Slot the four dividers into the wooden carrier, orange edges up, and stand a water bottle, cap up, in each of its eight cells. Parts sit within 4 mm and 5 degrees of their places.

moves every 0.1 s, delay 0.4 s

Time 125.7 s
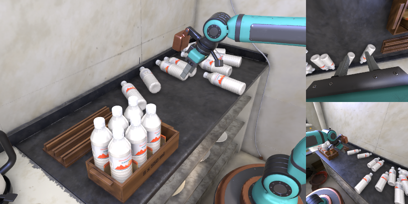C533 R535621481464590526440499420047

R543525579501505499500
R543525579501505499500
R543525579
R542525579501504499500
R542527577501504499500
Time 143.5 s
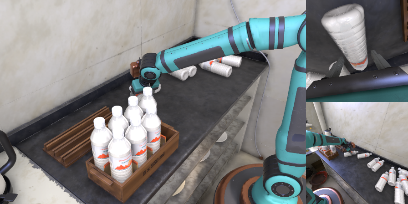C533 R487657496480588543409500458082

R478506550
R485506536
R492503522
hold
hold
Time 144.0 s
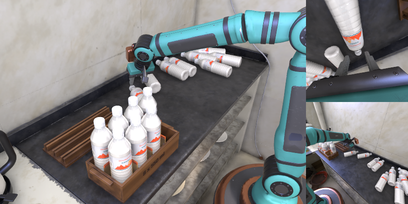C533 R480646510480589542409500458047

R500499501500500500500
hold
hold
hold
R499511501
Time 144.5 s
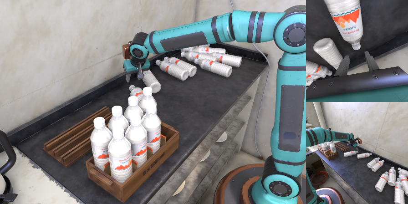C533 R476648519480589542409500458047

R497524503
R496537505
R496542506
R497538506
R498532505
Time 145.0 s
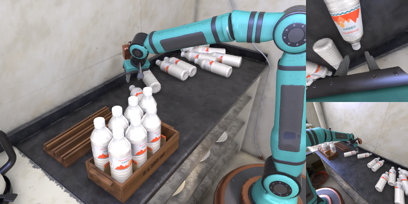C533 R476649520480589542409500458047

R499521503
hold
R500504500
hold
hold
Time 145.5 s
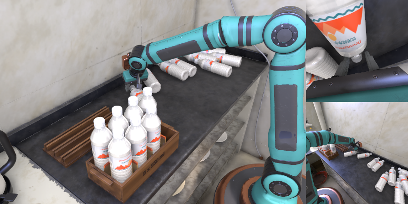C533 R475664522480589542409500458047

R500499500500500500480
hold
hold
hold
R502490498
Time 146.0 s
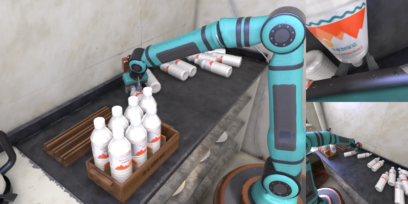C533 R474666522480589542409500458047

R503475495
R506456490
R508440484
R512431477
R514430471
R518432464500500500506
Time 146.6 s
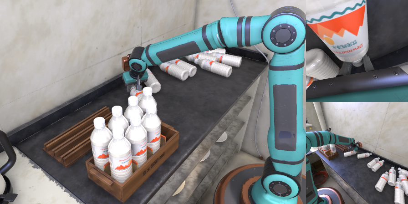C533 R475663522480589542409500458031

R520436458
R523440452
R526446447
R529454441
R531462437
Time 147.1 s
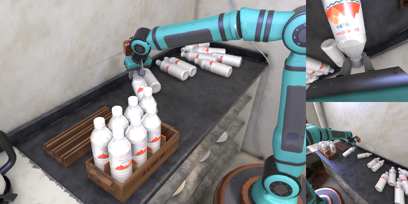C533 R479639512480589542409500458031

R532470434
R533477432
R532476436500500500490
R528466446
R527454454499499500500
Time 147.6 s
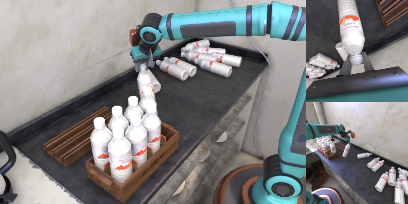C533 R488622492480589542409500458030

R528446460499497500500
R533442461499495500500
R536441460499494500500
R538445459499491500500
R537451458499486500500
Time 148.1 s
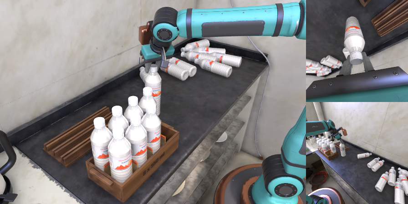C533 R499611471480588542409500457030

R534462460500480500500
R529474465500476501500
R522485466500474501500
R513493463499474500500
R500497455500477500500
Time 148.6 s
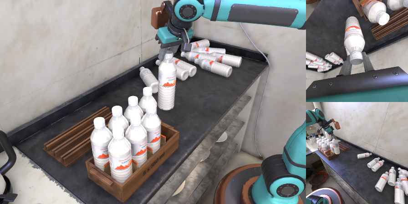C533 R512591456476589539415500448030

R484499447500482500500
R474500444500488500500
R470500449
R475499460
hold
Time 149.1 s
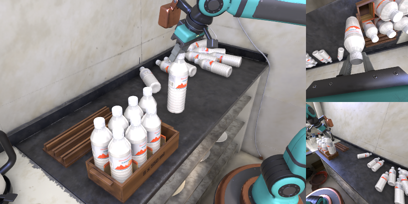C533 R517587442465589530435500424030

R493498487
hold
hold
hold
hold
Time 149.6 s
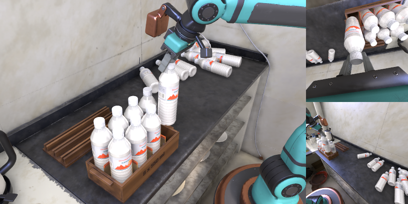C533 R508588426463589527441500419030

R497505500499500500500
R494513501499500499500
R493523501
R495530500
R498540500
R501549500
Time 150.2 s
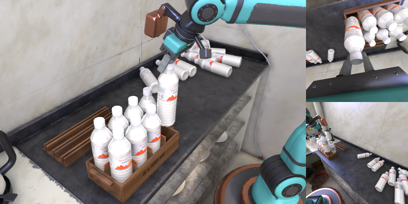C533 R507588426463589527441500419030

R501554500
R501554500
R502544499
R502533499
R502519499
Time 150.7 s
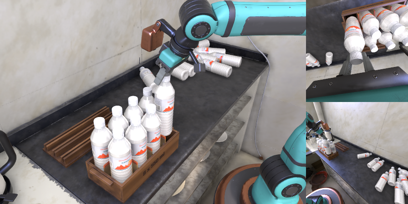C533 R505600426463589526441500419030

hold
hold
hold
hold
R501500500499500500520
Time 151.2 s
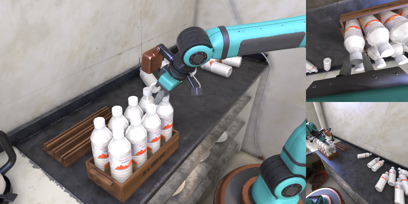C533 R505617426463589527441500419030

hold
hold
hold
R503492499
R507477496
R516460490500500500510
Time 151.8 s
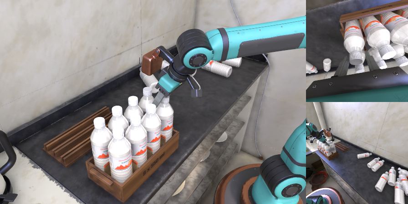C533 R505618426463589526441499419050

R526445482
R535436476
R541434472
R540439472
R536449475
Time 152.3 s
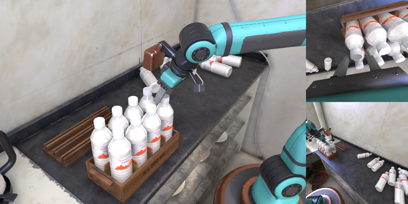C533 R507612424463589526441499419060

R527463482
R517478489
hold
hold
hold
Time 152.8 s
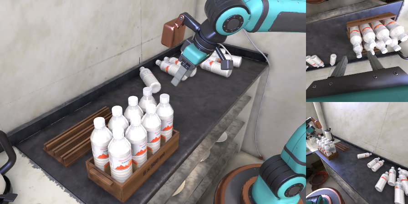C533 R521590415463589526441499419060

hold
hold
hold
hold
hold
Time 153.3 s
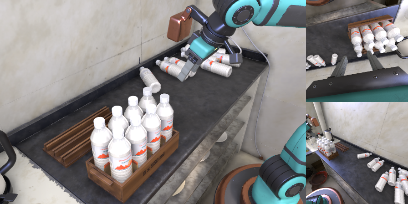C533 R523586413463589526441499419060

hold
hold
hold
hold
hold
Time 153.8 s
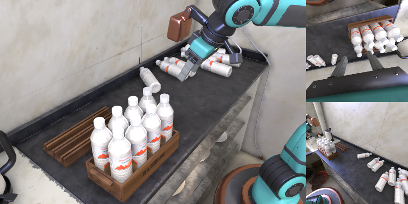C533 R523586413464589526441499419060

done
